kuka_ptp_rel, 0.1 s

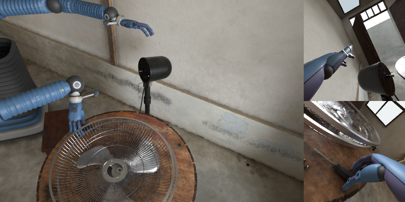R joints 104 81 -86 100 57 -109 124, 650 -744 692, 4 -1 -100, -33 -94 0, 45, tips 15 11 144, 23 71 142, 6 71 142, -10 72 137. L joints 114 -8 -84 42 88 -20 23, 1034 -393 939, 25 -64 -72, -71 39 -59, 0, tips 62 -120 84, 33 -128 136, -18 -139 134, -20 -125 135. Torso joints 113. Camera 765 -1476 1616, 23 65 -73, 96 -29 5

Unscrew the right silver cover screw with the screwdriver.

R: PTP_REL {A1 -0.11, A2 -0.01, A3 -0.03, A4 -0.03, A5 -0.02, A6 0.12, A7 0.06}
R: GRIP(45.5)
L: GRIP(0.3)
